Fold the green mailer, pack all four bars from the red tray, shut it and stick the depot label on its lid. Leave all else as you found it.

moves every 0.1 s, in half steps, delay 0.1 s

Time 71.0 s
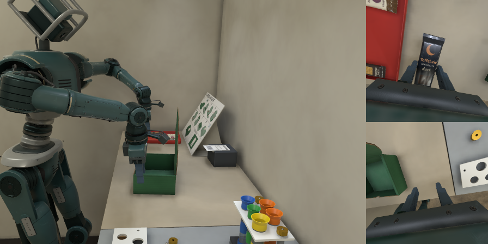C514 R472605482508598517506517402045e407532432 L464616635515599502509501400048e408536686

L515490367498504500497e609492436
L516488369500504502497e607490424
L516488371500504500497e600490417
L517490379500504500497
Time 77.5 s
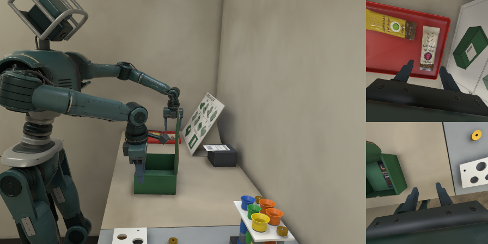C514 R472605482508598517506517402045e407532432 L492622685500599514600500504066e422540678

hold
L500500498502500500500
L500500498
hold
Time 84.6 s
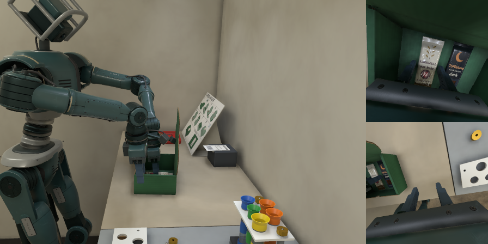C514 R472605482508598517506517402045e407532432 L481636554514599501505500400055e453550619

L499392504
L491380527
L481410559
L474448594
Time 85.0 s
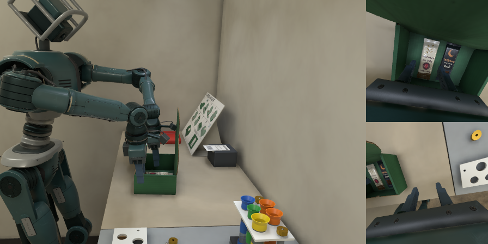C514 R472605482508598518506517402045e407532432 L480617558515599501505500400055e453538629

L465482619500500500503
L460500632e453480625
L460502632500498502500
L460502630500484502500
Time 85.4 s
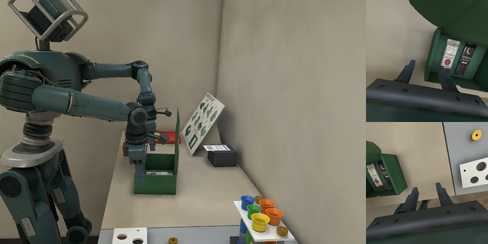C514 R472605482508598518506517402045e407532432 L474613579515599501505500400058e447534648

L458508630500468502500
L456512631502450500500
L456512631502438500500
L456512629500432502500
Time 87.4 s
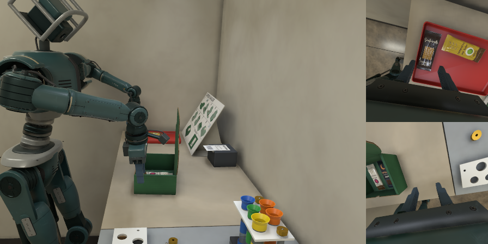C514 R472605482508598517506517402045e407532432 L437622684499599514599499512058e369541693

L499510506
L498518512500502500468
L498524516
L500524516500502500471
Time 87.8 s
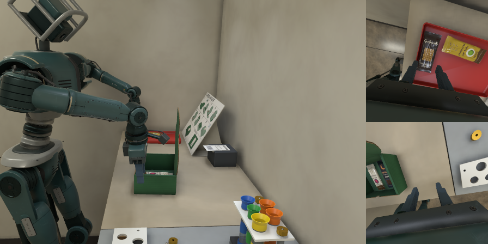C514 R472605482508598517506517402045e407532432 L437624685499599514599500511041e369541693

L500524514
L500522514500500500477
L498520514
L498518512
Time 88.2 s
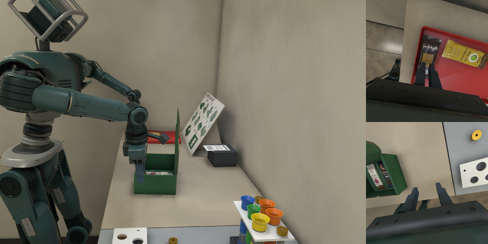C514 R472605482508598517506517402045e407532432 L437629688499599514599500510005e371541693

L499518508
L501516504
hold
hold
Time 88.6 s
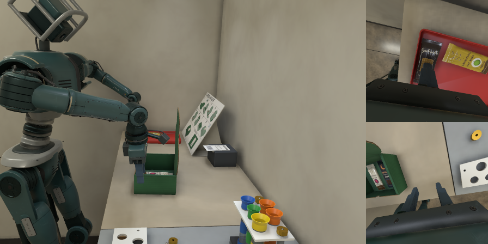C514 R472605482508598517506517402045e407532432 L436633690499599514599500510000e373540693

hold
hold
L500502500
L500504500
L500504500
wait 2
L506504499
L512504500
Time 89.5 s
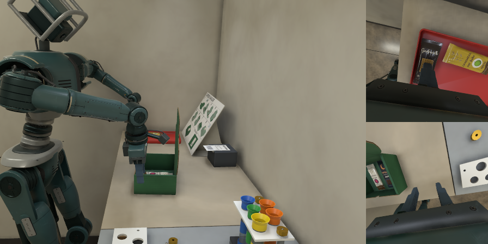C514 R472605482508598517506517402045e407532432 L437633690499599514599500510000e373540693

L516502502
L514500502500500500512
L508488497
L501474490500500500528
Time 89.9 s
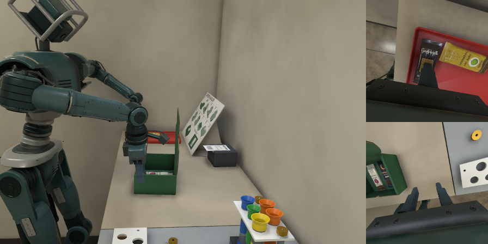C514 R472605482508598517506517402045e407532432 L439633690499599514599500510000e376540693

L496468486
L494472485500500500527
L496476484
L500478484500500500524
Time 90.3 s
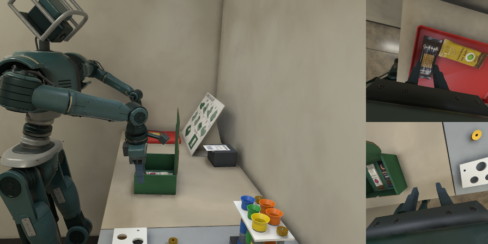C514 R472605482508598517506517402045e407532432 L439627688499599514599500510034e373540693

L502478484
L502480486
L501486490
hold
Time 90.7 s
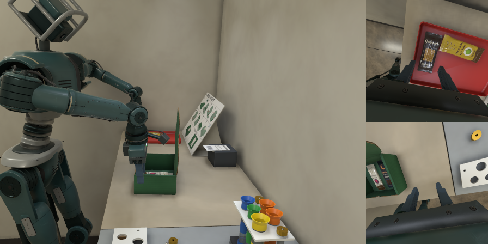C514 R472605482508598517506517402045e407532432 L439623684499599514599499510058e372540693

L500498500
hold
L500500500
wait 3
L502518512500502500497
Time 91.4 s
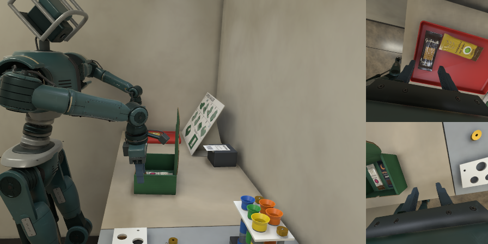C514 R472605482508598517506517402045e407532432 L439622684499599514599499511058e371540693

L501534522
L500542528
L499540524
L500544518
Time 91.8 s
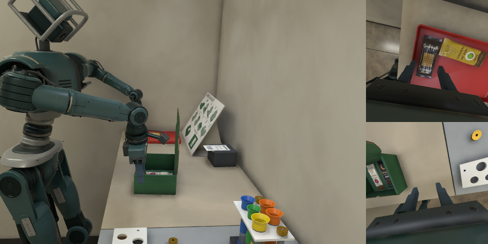C514 R472605482508598517506517402045e407532432 L439630689499599514600500510055e374540693

L499546510502500500497
L501532504
L498512500500500500497
hold
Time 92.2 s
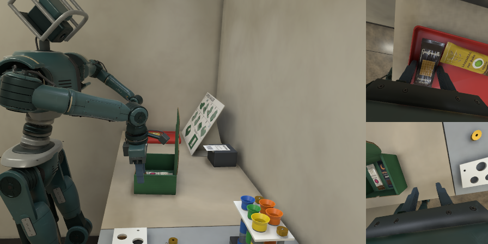C514 R472605482508598517506517402045e407532432 L439636690499599514600500509050e378540693

L500500500500500500497
hold
L502500500500500500497
L500500500500500500497
L500500500500500500497
L500500500500500500497
L500500500500500500497
L499492496500500500497
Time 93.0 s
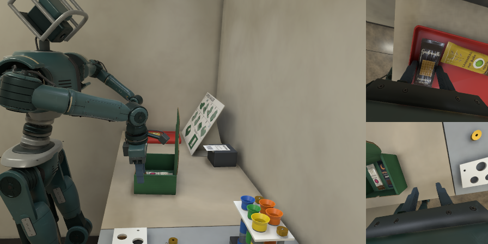C514 R472605482508598517506517402045e407532432 L439636690499599514600500509049e378540693

L501452480500500500497
L505412457500504498497
L515410426500522498497
L526436400500542500497
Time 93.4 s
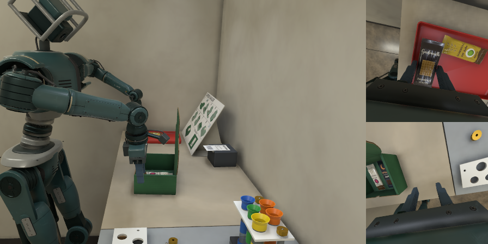C514 R472605482508598517506517402045e407532432 L440624684500599514600499507049e374540693

L536466385500556502497
L539484380500562502497
L541490378500566500497
L541490376500566500497e603494485
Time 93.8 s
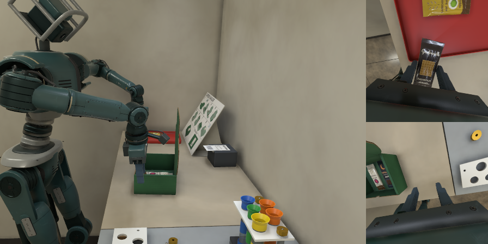C514 R472605482508598517506517402045e407532432 L449617657506599513592500461049e388539692

Re498496500 L541490376500564500500e610488474
L541490378500564500500
L539490380500566500497
L539490376498566500497
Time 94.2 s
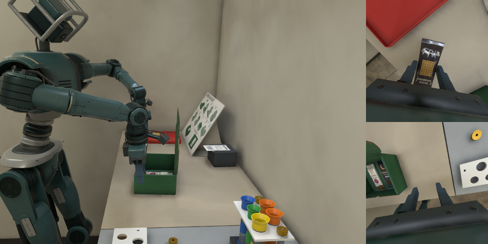C514 R472605482508598517506517402045e407531432 L456615634510599510569500428049e406538687

L541492376498564500500
L541490378500564500500
L540490382500562498500e589490420
Re498504498 L535492393498556498500
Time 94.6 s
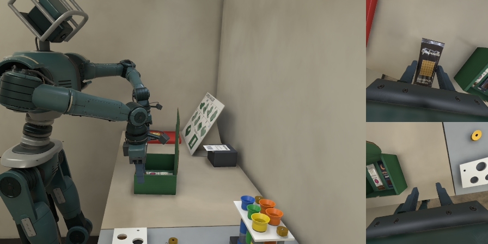C514 R472605482508598517506517402045e407531433 L466613605514599504523501403049e432536670

L523494427498538500500
L510498466500518500497
L503496492500504498497
L500500502500500498497
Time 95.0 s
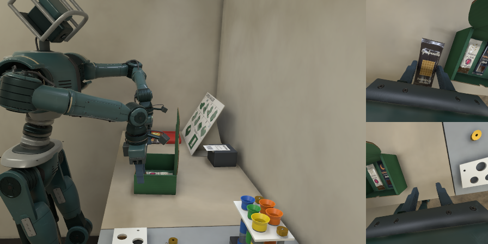C514 R472605482508598517506517402045e407532432 L469612595514599501505501400049e438536663

L500500502498500500497
L500500500498500500497
L500500500500500500497
L500500500500500500497
L500500500500500500497
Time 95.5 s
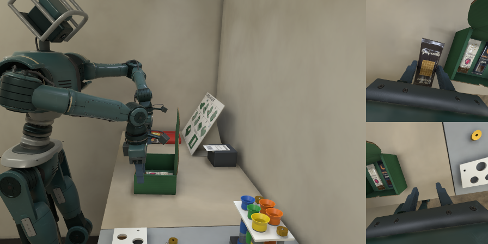C514 R472605482508598517506517402045e407532432 L469612595515599500505500400049e438536663

L500500500500500500497
L500500502500500500497
L500500500500500500497
L501500492
L513500444500500500497
L525500392502500500497
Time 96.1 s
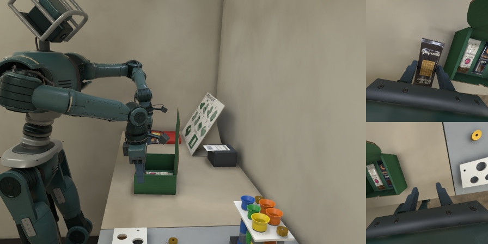C514 R472605482508598517506517402045e407532432 L469613594515599500505500400049e438536663

L531502361502500500497e569506372
L532502357500500500497e558506366
L533500359498500500497
L531500361
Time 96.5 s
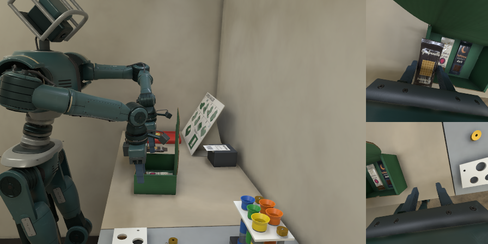C514 R472605482508598517506517402045e407531432 L477613562514599501505500400049e452538632

L531502365
L529502375
L518500419
L509504463
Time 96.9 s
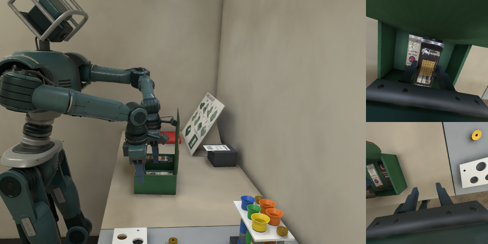C514 R472605482508598517506517402045e407531432 L482613539514599501505500400049e454541611

L507530491
L502558500
L500570500
L502566502
